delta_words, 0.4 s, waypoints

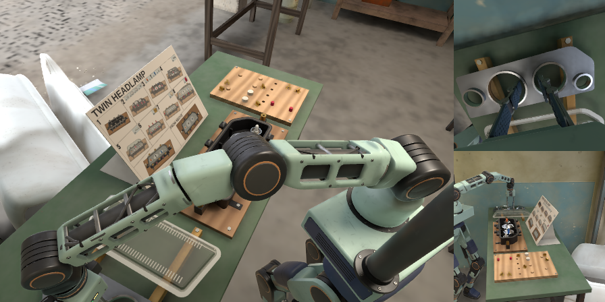R -250 733 171, 0 100 1, -91 -1 42, 44. Base. Camera 765, 5 74 67, 100 -6 0

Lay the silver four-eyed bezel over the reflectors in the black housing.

R right 0 cw 1 close 24 B500500500
